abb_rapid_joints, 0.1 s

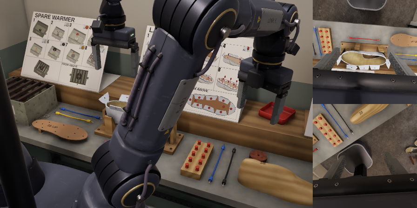R joints 35 1 16 95 -19 78 10, 357 -406 304, 0 1 -100, -45 -89 0, 86. L joints -44 23 -3 88 -14 83 45, 377 1 336, 0 0 -100, 0 100 0, 110. Torso joints 524. Base. Camera -352 -447 689, 80 35 -49, 40 -91 1
T_ROB_R: MoveAbsJ [35.3,0.7,15.7,94.9,-19.1,78.5,10.1], vmax, fine, tool0;
T_ROB_R: g_MoveTo 86.0;
T_ROB_L: MoveAbsJ [-44.0,23.4,-2.6,87.6,-14.0,82.9,44.9], vmax, fine, tool0;
T_ROB_L: g_MoveTo 110.0;
Set_torso [524.1];
Set_base [0.0,0.0,0.0];

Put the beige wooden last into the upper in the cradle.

T_ROB_R: MoveAbsJ [35.6,4.2,14.7,94.8,-20.6,74.4,19.7], vmax, fine, tool0;
Set_base [0.0,0.1,0.0];
